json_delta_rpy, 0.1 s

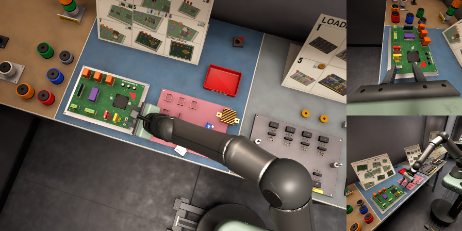R 362 618 78, 14 72 -68, 98 -1 19, 43. Base. Camera 174 403 1048, 23 7 -97, 31 -95 0

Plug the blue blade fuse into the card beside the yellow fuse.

{"arm": {"position": {"x": 4.9, "y": -15.7, "z": -0.5}, "rotation": {"roll": -4.6, "pitch": -1.0, "yaw": -1.5}}}
